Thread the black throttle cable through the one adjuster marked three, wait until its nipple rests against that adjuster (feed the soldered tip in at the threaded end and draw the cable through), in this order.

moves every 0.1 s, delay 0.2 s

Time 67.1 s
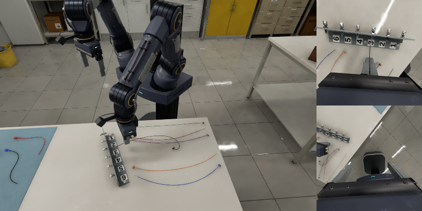C541 R433596418500600500424500565110e430537497 L469646363493600497456500590000e507543420

hold
hold
hold
hold
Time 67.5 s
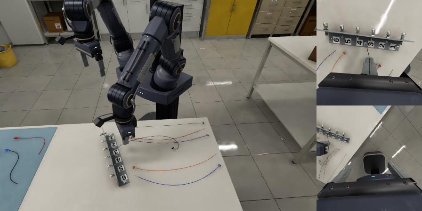C541 R433596418500600500424500565110e430537497 L468646363494600497456500590000e506544420

hold
hold
hold
hold
hold
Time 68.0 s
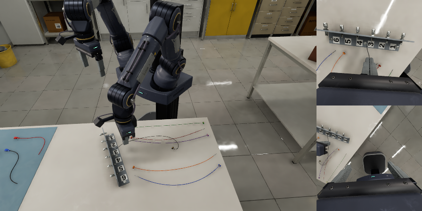C541 R433596418500600500424500565110e430537497 L468646363494600497456500590000e506544420

hold
hold
hold
hold
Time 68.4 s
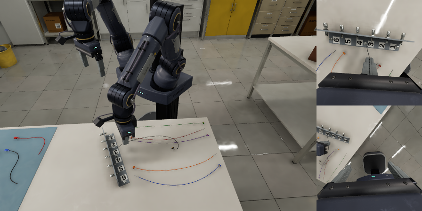C541 R433596418500600500424500565110e430537497 L468646363494600497456500590000e506544420

hold
hold
hold
L500499501
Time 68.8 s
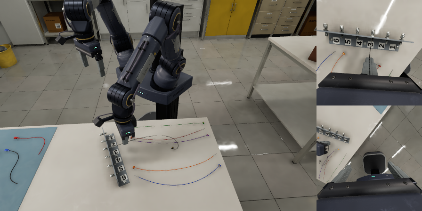C541 R433596418500600500424500565110e430537497 L467646363493600497456500590000e506544420

hold
hold
hold
hold
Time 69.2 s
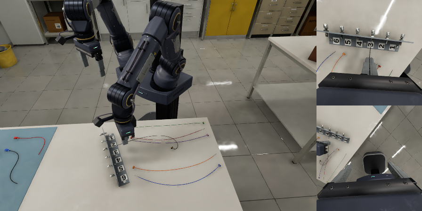C541 R433596418500600500424500565110e430537497 L467646363493600497456500590000e506544420

hold
hold
hold
hold
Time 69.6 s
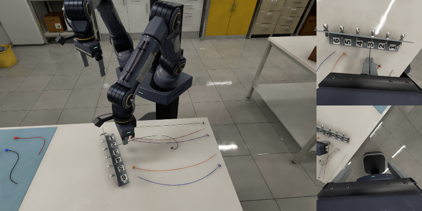C541 R433596418500600500424500565110e430537497 L467646363493600497456500590000e506544420

hold
hold
hold
hold
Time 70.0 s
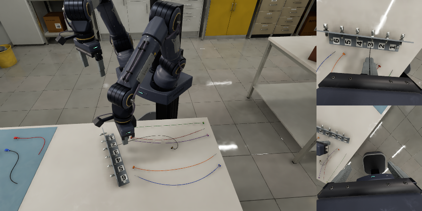C541 R433596418500600500424500565110e430537497 L467646363493600497456500590000e506544420

hold
hold
hold
hold
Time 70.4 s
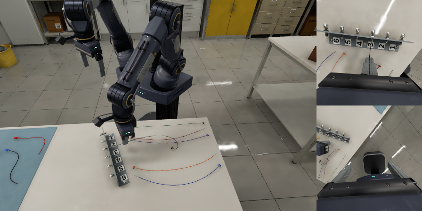C541 R433596418500600500424500565110e430537497 L467646363493600497456500590000e506544420

hold
hold
hold
hold
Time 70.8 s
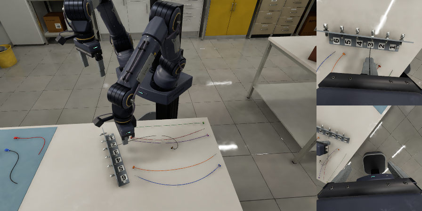C541 R433596418500600500424500565110e430537497 L467646363493600497456500590000e506544420

hold
hold
hold
hold
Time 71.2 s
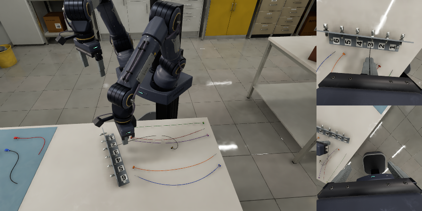C541 R433596418500600500424500565110e430537497 L467646363493600497456500590000e506544420

hold
hold
hold
hold
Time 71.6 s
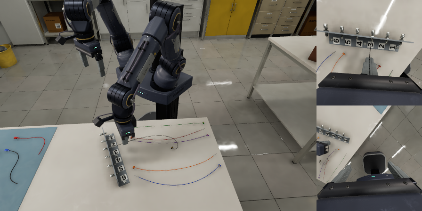C541 R433596418500600500424500565110e430537497 L467646363493600497456500590000e506544420

hold
hold
hold
hold
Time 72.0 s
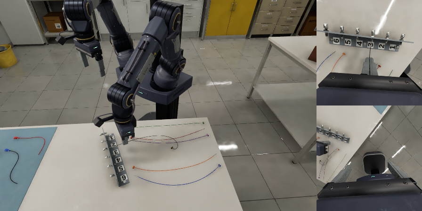C541 R433596418500600500424500565110e430537497 L467646363493600497456500590000e506544420

hold
hold
hold
hold
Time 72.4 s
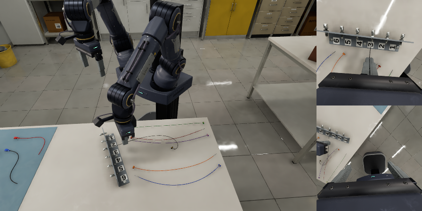C541 R433596418500600500424500565110e430537497 L467646363493600497456500590000e506544420

hold
hold
hold
hold
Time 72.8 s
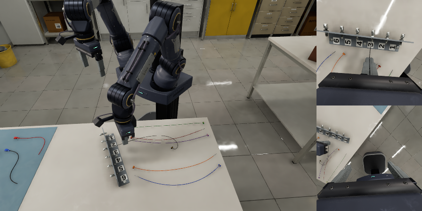C541 R433596418500600500424500565110e430537497 L467646363493600497456500590000e506544420

hold
hold
hold
hold
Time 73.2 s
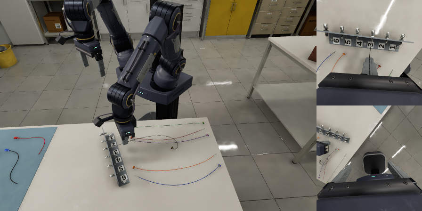C541 R433596418500600500424500565110e430537497 L467646363493600497456500590000e506544420

hold
hold
hold
hold
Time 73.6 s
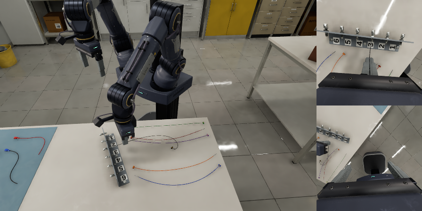C541 R433596418500600500424500565110e430537497 L467646363493600497456500590000e506544420

hold
hold
hold
hold
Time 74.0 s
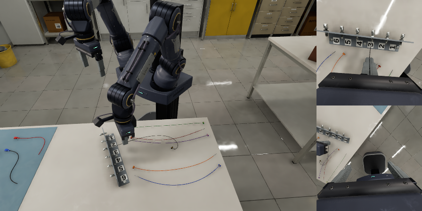C541 R433596418500600500424500565110e430537497 L467646363493600497456500590000e506544420

hold
hold
hold
hold
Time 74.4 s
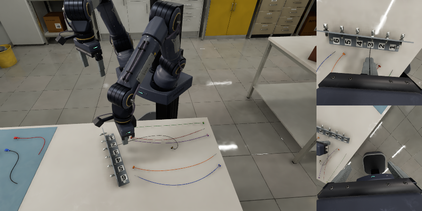C541 R433596418500600500424500565110e430537497 L467646363493600497456500590000e506544420

hold
hold
hold
hold
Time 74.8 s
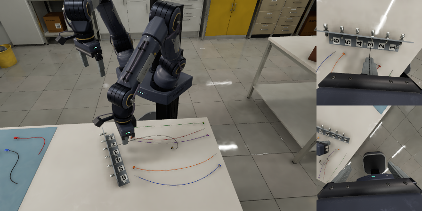C541 R433596418500600500424500565110e430537497 L467646363493600497456500590000e506544420

hold
hold
hold
hold
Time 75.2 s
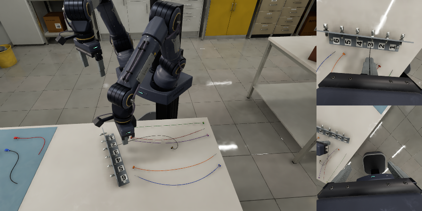C541 R433596418500600500424500565110e430537497 L467646363493600497456500590000e506544420

hold
hold
hold
hold
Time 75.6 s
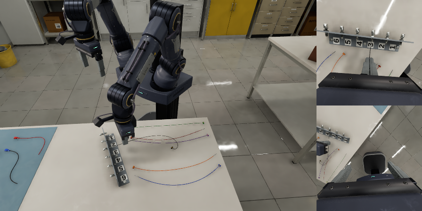C541 R433596418500600500424500565110e430537497 L467646363493600497456500590000e506544420

hold
hold
hold
hold
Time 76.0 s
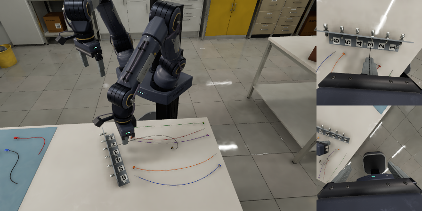C541 R433596418500600500424500565110e430537497 L467646363493600497456500590000e506544420

hold
hold
hold
hold
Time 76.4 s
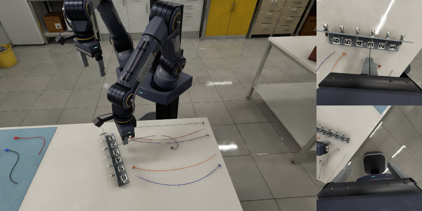C541 R433596418500600500424500565110e430537497 L467646363493600497456500590000e506544420

hold
hold
hold
hold
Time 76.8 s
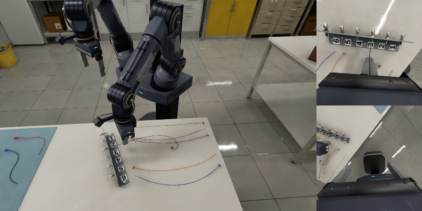C541 R433596418500600500424500565110e430537497 L467646363493600497456500590000e506544420

hold
hold
hold
hold
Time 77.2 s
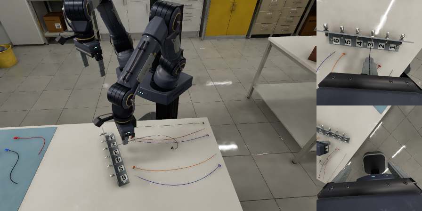C541 R433596418500600500424500565110e430537497 L467646363493600497456500590000e506544420

hold
hold
hold
hold
